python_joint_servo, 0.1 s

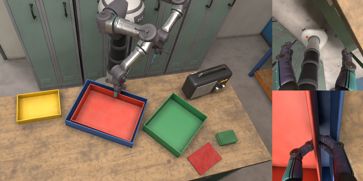R joints 104 -8 -60 120 -86 56 -33, 225 -371 904, 2 -5 -100, -22 97 -5, 0, tips 0 -6 95, 8 4 96, -8 4 96. L joints 103 1 63 99 99 62 3, 274 -32 916, 0 0 -100, 0 -100 0, 83, tips 0 50 96, 8 -49 97, -8 -49 97. Torso joints 364. Camera 542 -943 1926, -20 53 -82, 85 51 12
right.servo_j([1.814, -0.134, -1.044, 2.087, -1.506, 0.985, -0.567])
right.gripper.move(0.000)
right.move_thumb(0.000, -0.006, 0.095)
right.move_index(0.008, 0.004, 0.096)
right.move_middle(-0.008, 0.004, 0.096)
left.servo_j([1.790, 0.026, 1.104, 1.733, 1.735, 1.089, 0.044])
left.gripper.move(0.083)
left.move_thumb(0.000, 0.050, 0.096)
left.move_index(0.008, -0.049, 0.097)
left.move_middle(-0.008, -0.049, 0.097)
torso.move(0.364)

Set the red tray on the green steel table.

right.servo_j([1.871, -0.257, -1.020, 2.226, -1.385, 0.866, -0.634])
right.move_thumb(0.000, 0.021, 0.072)
right.move_index(0.008, -0.017, 0.082)
right.move_middle(-0.008, -0.017, 0.082)
left.servo_j([1.789, 0.026, 1.103, 1.734, 1.732, 1.087, 0.045])
